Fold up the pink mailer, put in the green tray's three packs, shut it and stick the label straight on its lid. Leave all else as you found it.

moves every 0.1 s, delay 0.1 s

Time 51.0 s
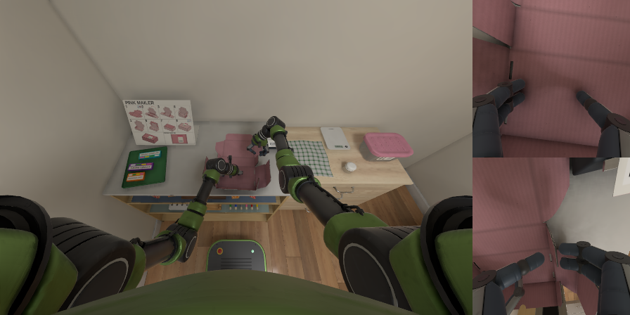C557 R536706383499598482600499491020t500482628i512519630m488519630e557631307 L495720357497595530600503498079t500548645i512452646m488451646e454656259 E500557

hold
Lt500502501m500501502
R500501500 Lm500502502
R500508499
R501515499 Lt500503501
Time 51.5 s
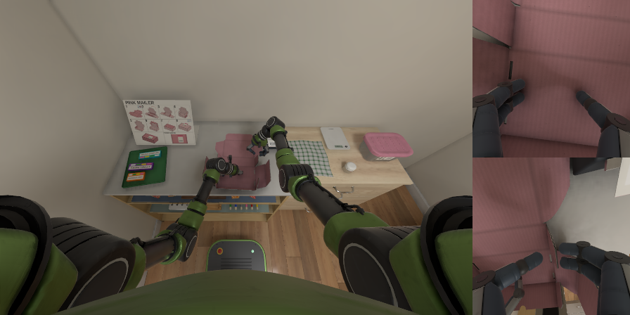C557 R536706384499598482600499491022t500480629i512519631m488519631e557631308 L496720357497595530600503498079t500548645i512452646m488451646e454656259 E500557

R501521498 Lm500502502
R501522498
R501516498
Lt500503500
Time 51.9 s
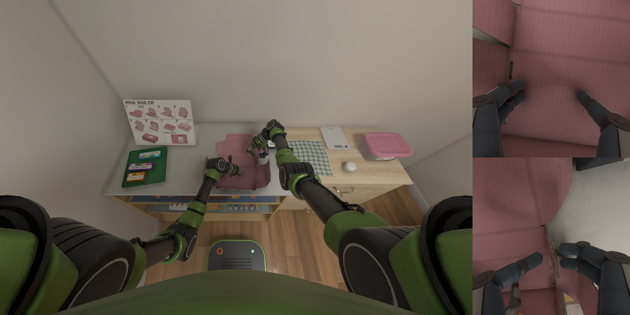C557 R537712383499598482600499491022t500480629i512519631m488519631e557629310 L496720357497596530600503498079t500548646i512452646m488452646e454656260 E500557

Lt500504500
Rt500504500i500496500m500496500
Rt500505500i500495500m500495500 Lm500502501
Rt500505500i500495500m500495500
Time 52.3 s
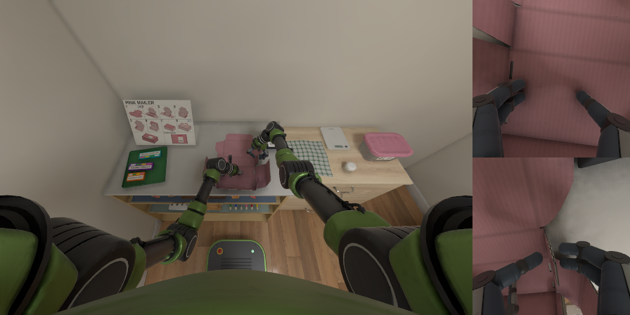C557 R537714383499598482600499491020t500480629i512518631m488518631e557629310 L495720357497596529600504498079t500548646i512452646m488452647e454656260 E500557

Rt500505500i500495500m500495500 Lt500504500
Rt500505500i500495500m500495500
Rt500505500i500495500m500495500
Rt500505500i500495500m500495500 Lt500504500
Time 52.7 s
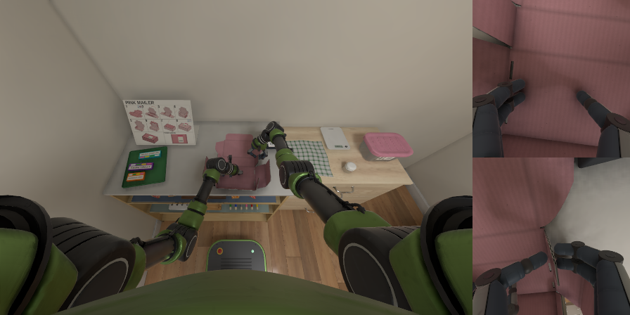C557 R537714383499598482600499491008t500487629i512512631m488512631e557629310 L495720357497596529600504498080t500549645i512452646m488452646e454656260 E500557

Rt500505500i500495500m500495500
R499500500501500500500t500501500i500498500m500499500
R496498496506500500500t500503497i500498498m500497498
R493495491512500499500t500507494i500495496m500494495
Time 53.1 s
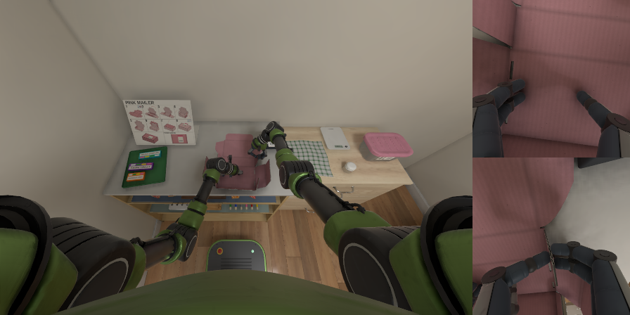C557 R537714383499598483600499491000t500491630i512507631m488509631e557629310 L495720357497596529600504499080t500549645i512452646m488452646e454656260 E500557

R492492486517500499500t500510492i500493495m500492494
R494491481520500499500t500509494m500493496
R497491478522500499500 Lt500505500
R498494476523500499500m500493497
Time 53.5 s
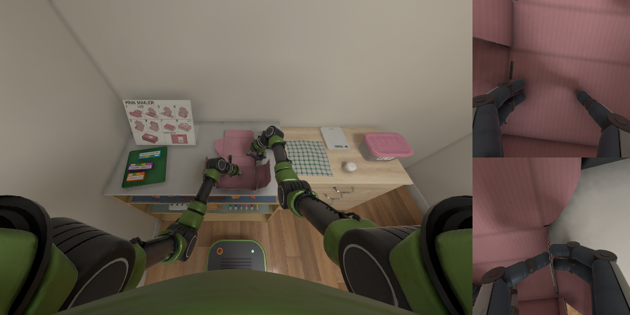C557 R535712380500600500600500491000t500492628i512507629m488508630e556643293 L495720357497596529600504498080t500549645i512452646m488452646e454656259 E500557

R498496475523500499500i500494497m500493496
R498499474524500499500
R498502473523500499500
R498506473522500499500 Lt500505501
